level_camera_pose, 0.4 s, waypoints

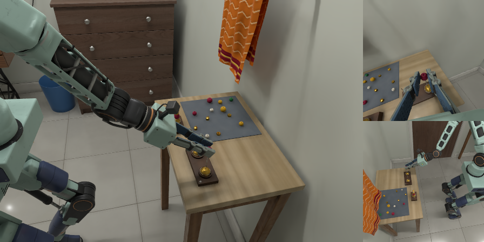R 91 523 504, 83 55 7, 10 -1 -100, 22. Base. Camera 653, 3 65 76, 100 -5 0
R523631376583555507510499400022 B500500500

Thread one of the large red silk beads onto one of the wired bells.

R523633376583555507510499400019
